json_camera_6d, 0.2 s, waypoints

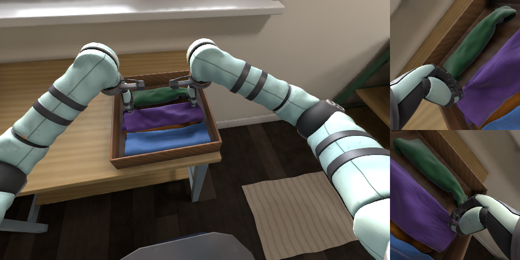R -6 -87 581, 0 75 66, -19 -65 74, 0, tips 13 36 103, 17 47 104, 3 46 104. L -208 -66 555, 1 75 66, 19 65 -74, 0, tips 13 -35 102, 18 -47 104, 4 -47 104. Base. Camera 493, 5 -54 -84
{"right": {"position": [-0.006, -0.087, 0.581], "rotation": [-0.982, 0.127, -0.137, -0.186, -0.647, 0.739], "gripper": 0.000, "thumb": [0.013, 0.036, 0.103], "index": [0.017, 0.047, 0.104], "middle": [0.003, 0.046, 0.104]}, "left": {"position": [-0.208, -0.066, 0.555], "rotation": [0.983, -0.126, 0.136, 0.186, 0.647, -0.740], "gripper": 0.000, "thumb": [0.013, -0.035, 0.102], "index": [0.018, -0.047, 0.104], "middle": [0.004, -0.047, 0.104]}, "base": [0.000, 0.000, 0.000]}

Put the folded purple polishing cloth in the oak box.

{"right": {"position": [-0.006, -0.087, 0.581], "rotation": [-0.983, 0.127, -0.136, -0.186, -0.653, 0.734], "gripper": 0.000, "thumb": [0.014, 0.042, 0.100], "index": [0.018, 0.043, 0.103], "middle": [0.003, 0.045, 0.104]}, "left": {"position": [-0.208, -0.066, 0.556], "rotation": [0.983, -0.127, 0.135, 0.185, 0.652, -0.735], "gripper": 0.000, "thumb": [0.013, -0.040, 0.101], "index": [0.017, -0.043, 0.102], "middle": [0.004, -0.047, 0.104]}, "base": [0.000, 0.000, 0.000]}
